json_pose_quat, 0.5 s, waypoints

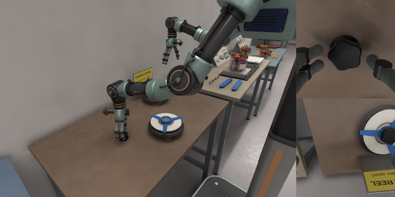R 607 -130 1115, 0 0 -100, 0 100 0, 126, tips 0 -75 146, 12 74 147, -12 74 147. L 476 428 888, 0 0 -100, 61 -79 0, 59, tips 0 38 146, 12 -38 147, -12 -38 146. Base. Camera -101 812 1424, 63 -62 -46, -71 -70 -3
{"right": {"position": [0.607, -0.130, 1.115], "rotation": [0.001, 0.000, -1.000, 0.001], "gripper": 0.126, "thumb": [0.000, -0.075, 0.146], "index": [0.012, 0.074, 0.147], "middle": [-0.012, 0.074, 0.147]}, "left": {"position": [0.476, 0.428, 0.888], "rotation": [0.000, 0.946, 0.323, 0.001], "gripper": 0.059, "thumb": [0.000, 0.038, 0.146], "index": [0.012, -0.038, 0.147], "middle": [-0.012, -0.038, 0.146]}, "base": [0.000, 0.000, 0.000]}

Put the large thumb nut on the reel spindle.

{"right": {"rotation": [0.001, 0.000, -1.000, 0.000]}, "left": {"position": [0.476, 0.428, 0.876], "rotation": [0.001, 0.948, 0.320, 0.002], "gripper": 0.027, "thumb": [0.000, 0.021, 0.143], "index": [0.012, -0.024, 0.145], "middle": [-0.012, -0.025, 0.146]}}
